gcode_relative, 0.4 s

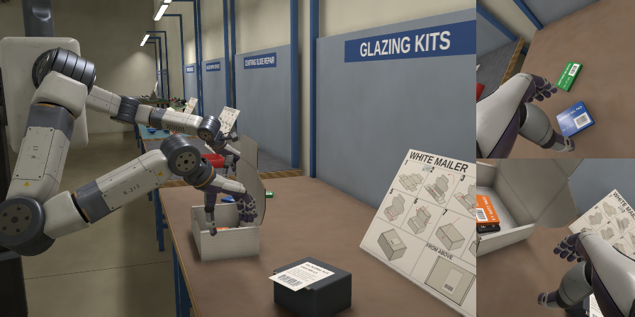R 363 -401 143, 14 2 -99, 97 18 14, 73, tips 15 3 124, 21 91 125, 4 91 125, -13 91 122, -28 93 108. L 692 170 97, 0 -1 -100, -94 -34 0, 85, tips 14 3 125, 21 -97 125, 4 -96 126, -13 -97 122, -27 -97 106. Base. Camera -102 -1285 480, 48 86 -18, 87 -49 -3

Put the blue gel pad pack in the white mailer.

T1 G91 G1 X0.0 Y0.0 Z0.0 A0.0 B0.0 C0.0 S73.2
T2 G91 G1 X5.8 Y4.0 Z-0.5 A0.1 B0.1 C0.7 S84.6
